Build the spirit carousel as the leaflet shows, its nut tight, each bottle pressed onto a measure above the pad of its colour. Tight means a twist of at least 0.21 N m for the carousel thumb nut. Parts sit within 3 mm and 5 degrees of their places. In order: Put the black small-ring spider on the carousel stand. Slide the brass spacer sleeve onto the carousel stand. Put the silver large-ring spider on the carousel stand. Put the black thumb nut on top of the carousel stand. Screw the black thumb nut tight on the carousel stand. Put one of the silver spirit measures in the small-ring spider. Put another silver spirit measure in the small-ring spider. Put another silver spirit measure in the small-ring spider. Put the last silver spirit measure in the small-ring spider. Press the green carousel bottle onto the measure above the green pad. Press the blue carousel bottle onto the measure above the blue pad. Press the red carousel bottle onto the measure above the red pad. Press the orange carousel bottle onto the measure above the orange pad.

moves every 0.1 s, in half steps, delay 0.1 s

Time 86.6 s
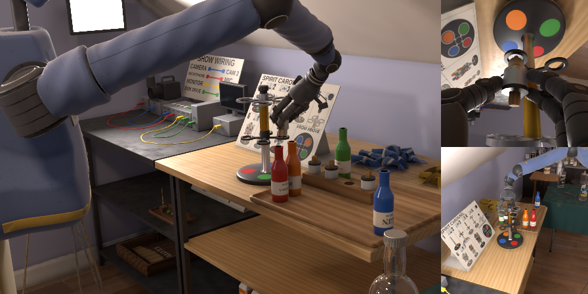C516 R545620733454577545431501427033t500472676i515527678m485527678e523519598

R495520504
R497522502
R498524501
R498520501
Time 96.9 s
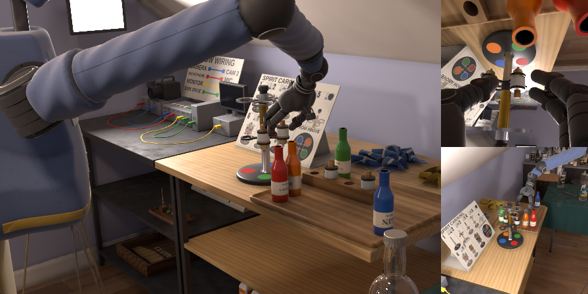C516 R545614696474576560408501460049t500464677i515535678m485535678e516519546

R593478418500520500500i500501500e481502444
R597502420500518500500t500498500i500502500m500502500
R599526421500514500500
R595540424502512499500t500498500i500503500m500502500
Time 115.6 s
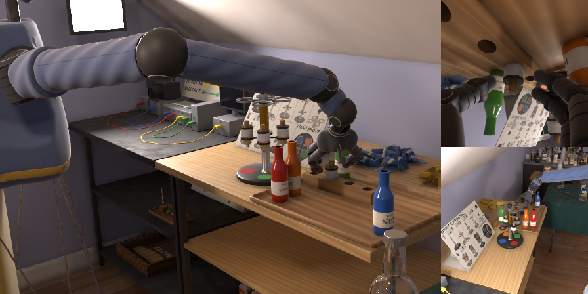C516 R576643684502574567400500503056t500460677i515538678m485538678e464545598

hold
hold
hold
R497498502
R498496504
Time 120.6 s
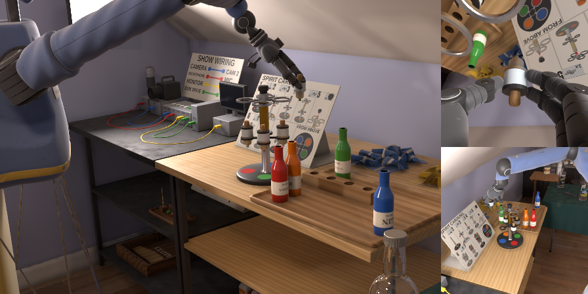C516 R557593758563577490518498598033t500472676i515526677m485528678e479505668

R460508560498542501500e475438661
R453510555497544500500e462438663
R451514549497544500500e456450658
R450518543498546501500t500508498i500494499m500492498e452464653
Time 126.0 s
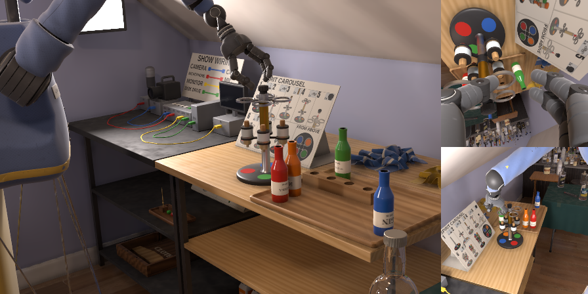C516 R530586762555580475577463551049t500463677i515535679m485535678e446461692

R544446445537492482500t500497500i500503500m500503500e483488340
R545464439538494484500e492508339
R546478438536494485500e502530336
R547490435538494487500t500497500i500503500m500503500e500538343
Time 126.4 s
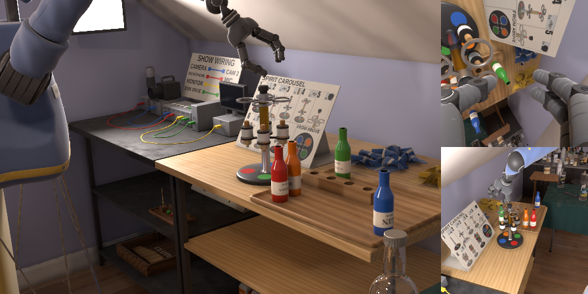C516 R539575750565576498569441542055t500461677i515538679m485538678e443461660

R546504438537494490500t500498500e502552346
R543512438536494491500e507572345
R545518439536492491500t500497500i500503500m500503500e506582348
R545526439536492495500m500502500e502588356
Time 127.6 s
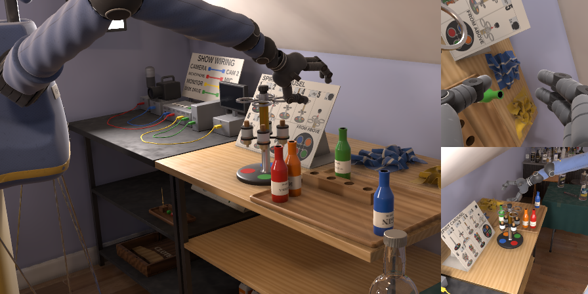C516 R570595713557551564571430493070t500453677i515545678m485546678e443518587

R539578451535482526500e532582493
R533576460530484527500e539578506
R528576464526484528500e545580514
R526572468520486527500e547580520
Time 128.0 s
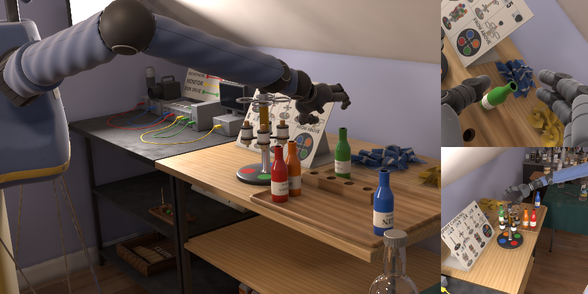C516 R577611704539544581584448488071t500452677i515546678m485546678e450533587

R526568471519486526500e549582526
R524566475518486527500e548584531
R521564482515486526500e552584539
R519562486512488526500
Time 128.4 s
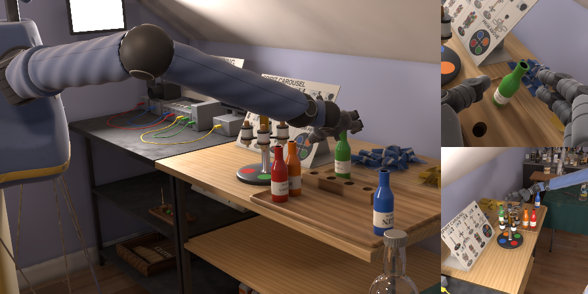C516 R583625698521539590594467492072t500452677i515546678m485546678e460548593

R519560486511488524500
R518560491509488526500
R520562500508488527500
R519562508506488525500
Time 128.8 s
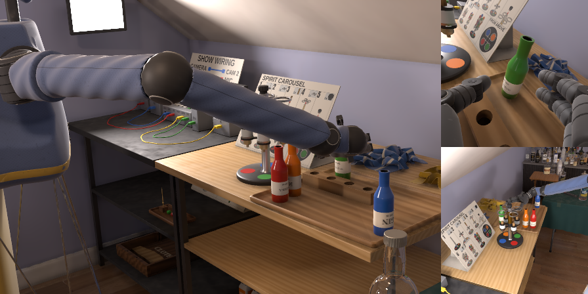C516 R587639696505535593599486499072t500452677i515546678m485546678e469565603

R513554518506490521500
R504540529504494515500
R498520527
R496504515
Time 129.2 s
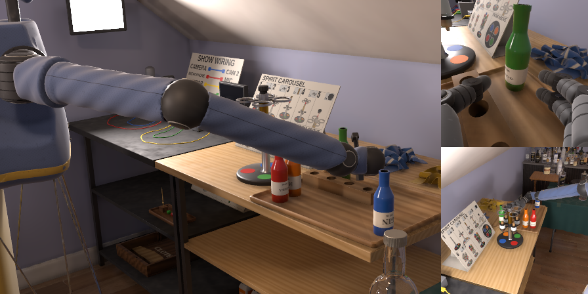C516 R589650700494532594600500506072t500452677i515546678m485546678e474578612

hold
R498496501500500500500
hold
hold
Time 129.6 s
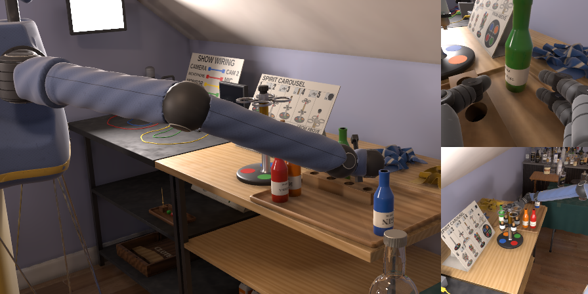C516 R589650700494532595600500506072t500452677i515546678m485546678e475578612

hold
hold
hold
R497492502
hold
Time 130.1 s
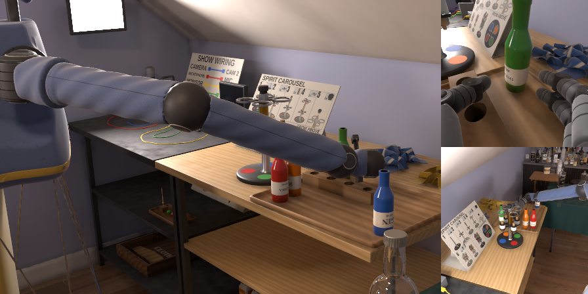C516 R589650701495532595600500506072t500452677i515546678m485546678e474578612

hold
hold
R499500516499500498500
R500506530e508522517
R498510544e508526517
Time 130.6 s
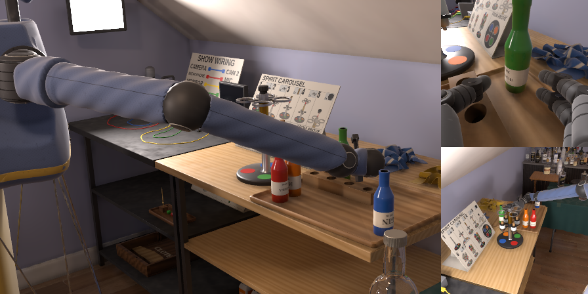C516 R589650702495533594600500506072t500452677i515546678m485546678e475579613

R495512546e507528520
R494508545e511522522
R494510539499500498500t500504500i500496500m500496500e511524522
R496504525t500512500i500488500m500488500
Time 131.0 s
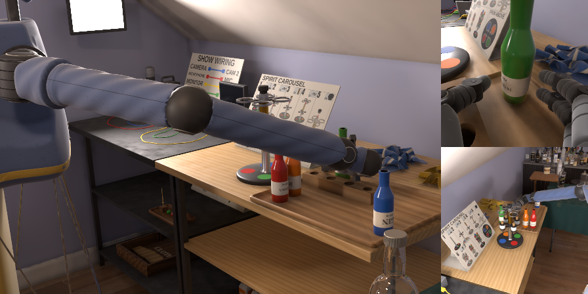C516 R589653711495532594600500506071t500452677i515546678m485546678e476582615

R498496511t500512500i500488500m500488500
Rt500512500i500488500m500488500
Rt500505499i500495499m500496499
Rt500510497i500492498m500492498
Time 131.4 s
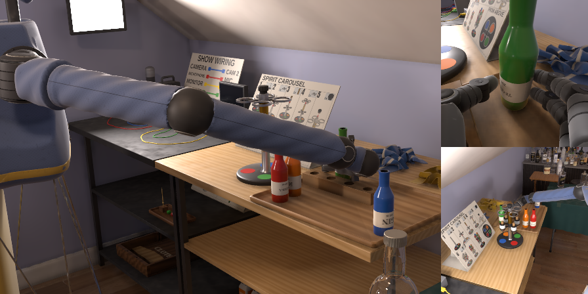C516 R589654713495533594600499506045t500466677i515534679m485533678e476582615

Rt500511496i500491497m500492497
R497488502t500511497m500492498
R496478501m500492498
R497466500t500514497i500488498m500489498
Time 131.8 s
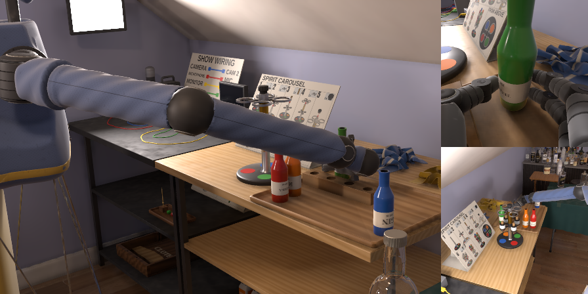C516 R589653713495533594600499506043t500467676i515533678m485532677e476581615

R498462501e502502503
R498470501i500488497
Rt500513496i500489497m500490498
Rt500512497i500490497m500491498
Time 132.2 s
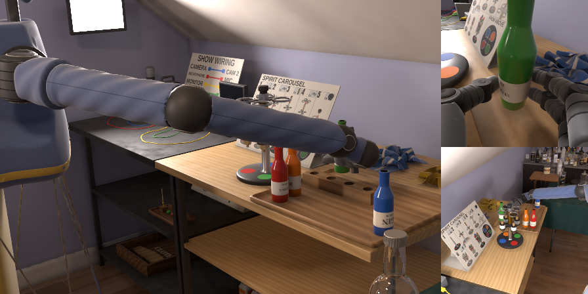C516 R589648713495533594600499506042t500467676i515532678m485532678e475580613

Rt500511497
R497492502500498497500i500491498m500492498
R491472502504496489500t500510497
R483448500508494477500
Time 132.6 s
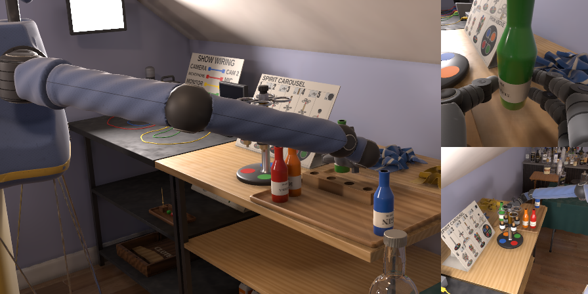C516 R589646713495532595600496507043t500467676i515532678m485532678e475580613

R469424496514492452500
R458412494519488428500
R448412491522488416500
R445414493521488412500e452492436
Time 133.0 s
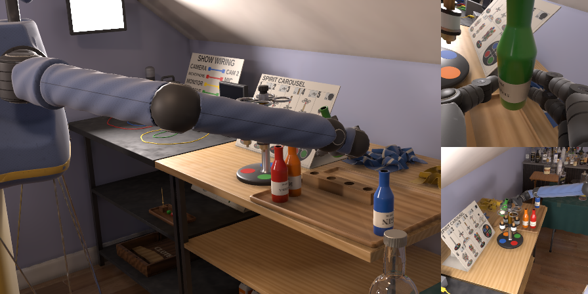C516 R581630712500522598587452511043t500467676i515532678m485532678e466576599

R442414493519492411500e451490441
R439412495519494411500e454486445
R435412493515496414500
R431412494513498413500
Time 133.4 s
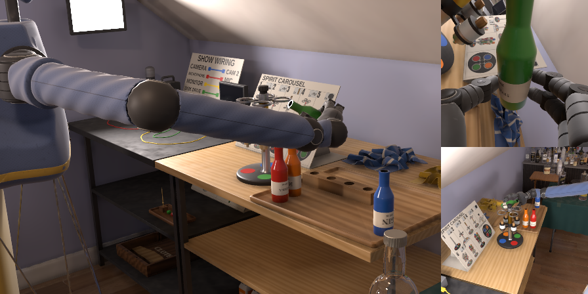C516 R569613711505509599540409506043t500467676i515532678m485532678e455570586

R431410494510500413500
R429412495510500413500e453480457
R429414495508502414500e453480460
R430414497507506412500e451480461
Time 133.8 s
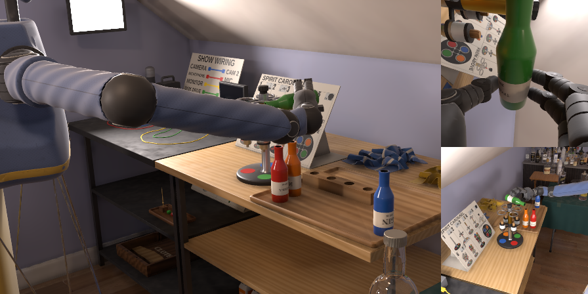C516 R555595709509498600478402500043t500467676i515532678m485531678e443564575

R429414498507508412500e450488463
R430412500507510412500e452490466
R431418504508514414500e457496470
R433418507510516413500e462498476
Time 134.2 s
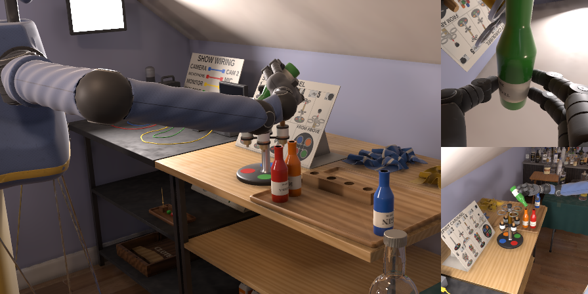C516 R541577709513486598425434501043t500467676i515532678m485531678e432561567

R435424516511520414500
R439428525514522415500
R450444537513520428500
R466466545511516444500
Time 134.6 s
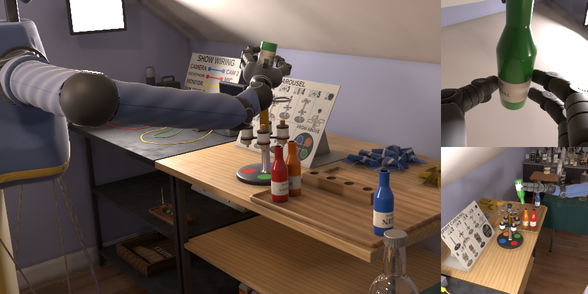C516 R529563713515470594402487511043t500467676i515532678m485531678e428562565

R482508543506510468500e534504522
R494546535
R498574521
R496588508
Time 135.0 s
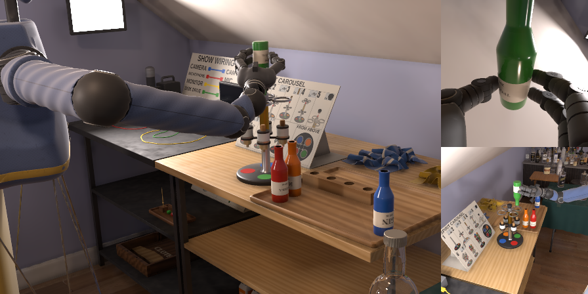C516 R527571720515466593401500516043t500467676i515532678m485531678e435564569

R496580501e521526514
R497560502e518518514
R498530504e513510510
hold
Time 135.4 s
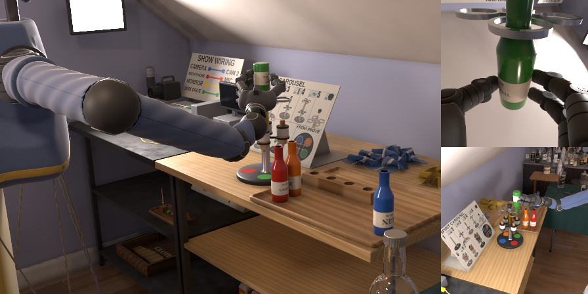C516 R527584720515465593401500516043t500467676i515532678m485531678e438567571

hold
hold
R494506499
R495516496503500500500
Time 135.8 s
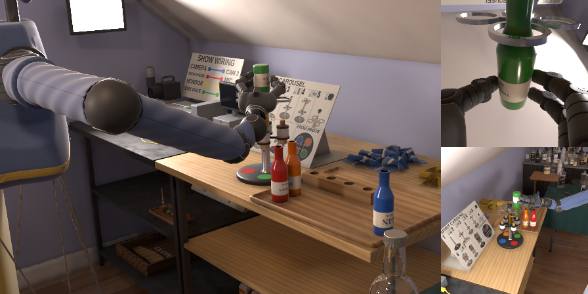C516 R527585720515466593401500516043t500467676i515532678m485531678e438568571

R496524498
R497528500502500499500t500514496i500490497m500491498
R497530502t500519494i500486496m500487497
R497528502t500520494i500485496m500486497
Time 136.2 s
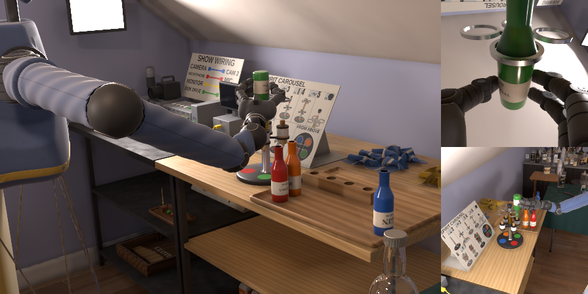C516 R527591720515464592401500516042t500467676i515532678m485531678e439571572

R497526502t500520494i500484496
R498520501
R497510502
hold
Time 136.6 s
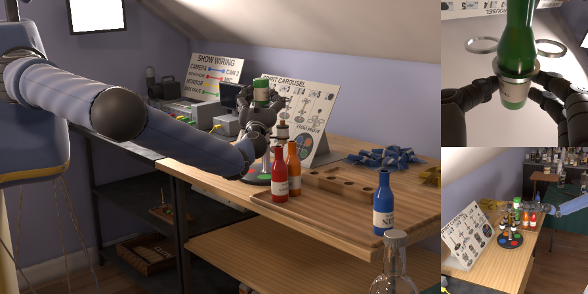C516 R527595720514464592401500516042t500468676i515532678m485531678e441573573

hold
hold
R497492500t500518494i500485496e499496498
R496482501e496492498
R496482501e498492497
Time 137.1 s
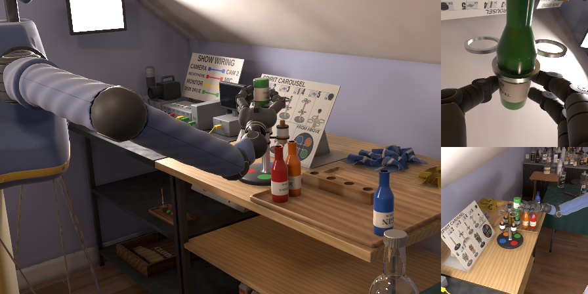C516 R527594720515464592401500516042t500467676i515532678m485531678e440572573

Re500496500
R497492502
hold
hold
hold
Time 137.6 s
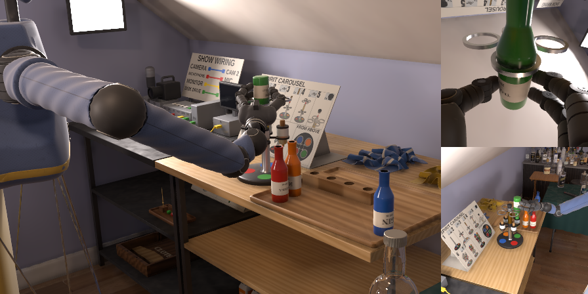C516 R527593720514464592401500516042t500467676i515532678m485531678e440571573

hold
R497498502
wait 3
R498500501
R498506501
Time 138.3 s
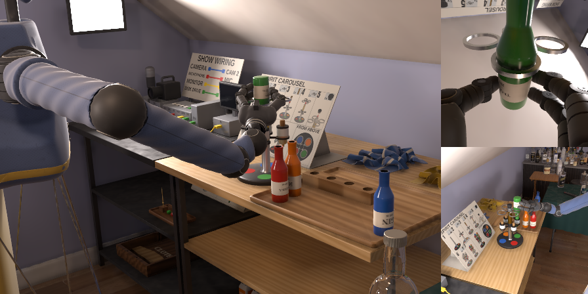C516 R527593720514464592401500516042t500467676i515532678m485531678e440571573

R497506502
R497502502t500514496i500489497m500490497
Rt500505499i500496499m500497499
Rt500499500i500501500m500501500
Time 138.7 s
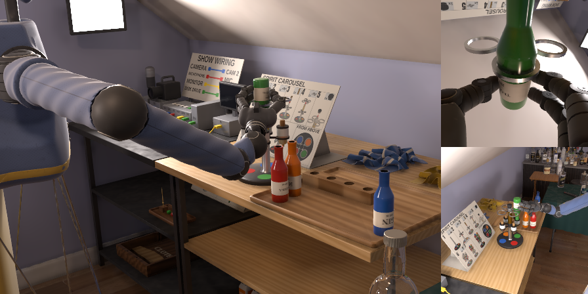C516 R527595720515464592401500516045t500466676i515533678m485533678e441572573

Rt500498500i500502500m500502500
Rt500497500i500503500m500503500
Rt500496500i500504500m500504500
Rt500495500i500504500m500505500
Rt500497500
hold
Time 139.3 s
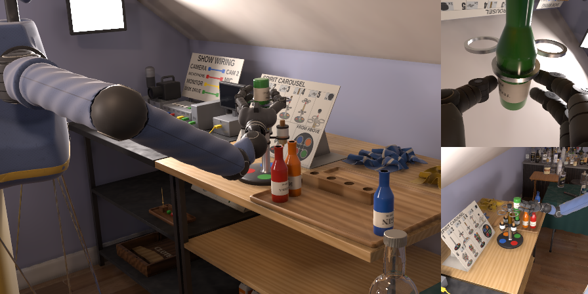C516 R527595720515464592401500516054t500461676i515538678m485537678e441572573

hold
R493492478491500502500
R490486453480500503500
R486476431468500504500e401472431
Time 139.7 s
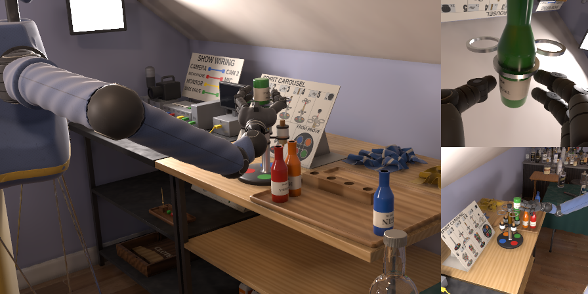C516 R526594715515470594401500516055t500461676i515538678m485538678e435569569

R488472424460502503500e383482430
R510480420458510487500e401490441
R540492423459520466500
R568504434465528446500
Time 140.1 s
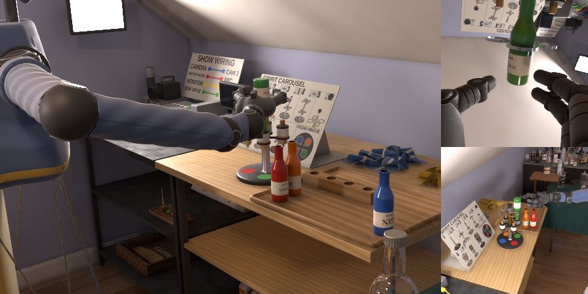C516 R529591699521494598404515522055t500461676i515538678m485539678e415566558

R581516442467532435500
R588524447465532429500
R592530449463534430500
R593538458458534434500
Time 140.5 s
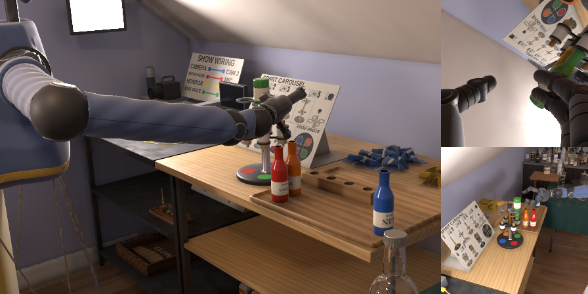C516 R548597687542502591429563532056t500461676i515538678m485539678e415566557

R595546464456534438500
R597554473454534442500e546494525
R598562477452536446500e554496529
R596564481447536449500e561498535
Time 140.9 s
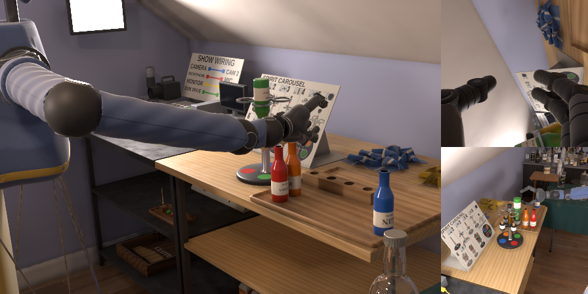C516 R569608680563506577470594517056t500461676i515538678m485539678e423565562

R594568482445536453500e568502541
R591564485446536458500e573500548
R584560489448534464500
R567548493457528472500e560518543
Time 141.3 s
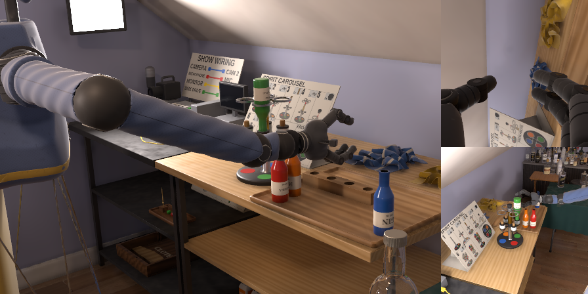C516 R589622675582510557500599483056t500461676i515538678m485539678e437565570

R550538493467520482500e543528530
R525520496480512490500e523524518
R508504501
hold
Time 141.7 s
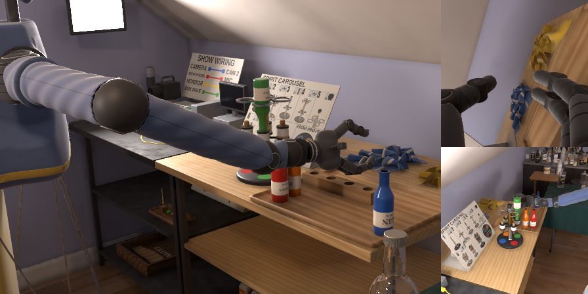C516 R597628674587511548506594467056t500461676i515538678m485539678e442568574

hold
hold
R497496502
B498500500
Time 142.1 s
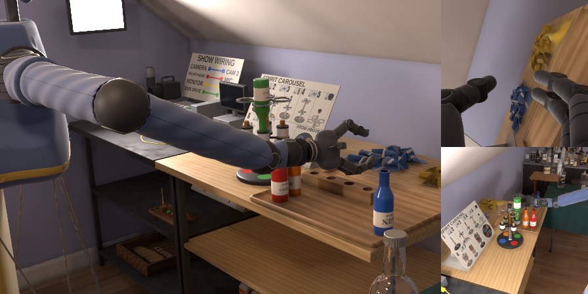C516 R597628674587511547506594467056t500461676i515538678m485539678e442568574

B492497500
B482493500
B471488501
B461484501
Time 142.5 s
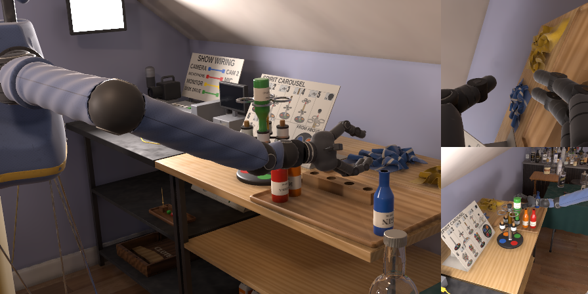C516 R591628670587511547506594467056t500461676i515538678m485539678e436568570

B453481501
B446478500
B441476501
B437474501
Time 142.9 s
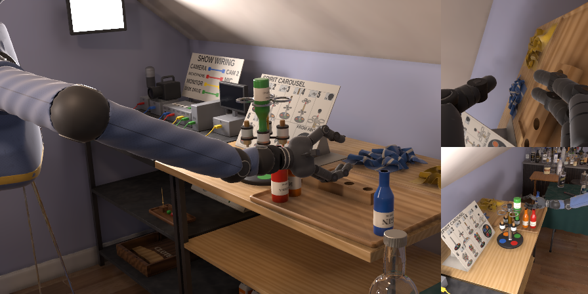C516 R572627657587511548506594467056t500461676i515538678m485539678e417568557

B435473501
B435474500
B438475500
B442476500
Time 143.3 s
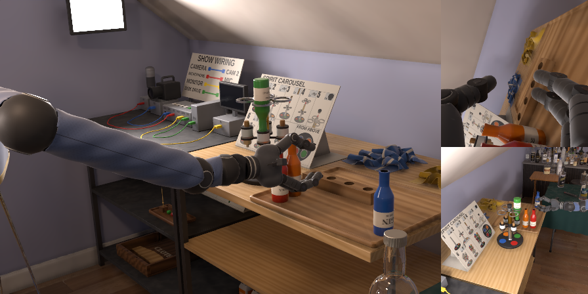C516 R549627641587511548506594468056t500461676i515538678m485539678e395568541

B447478501
B454481501
B463485500
B473489500
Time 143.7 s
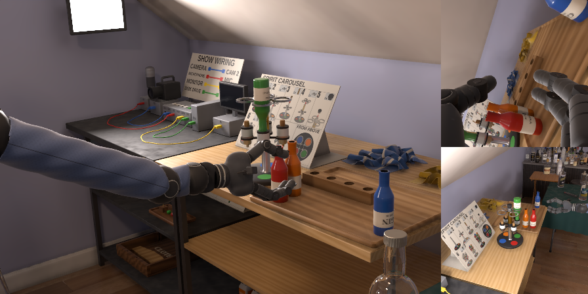C516 R532627629587511548506594468056t500461676i515538678m485539678e379568529

B483494500
hold
R498498501500502500500
hold
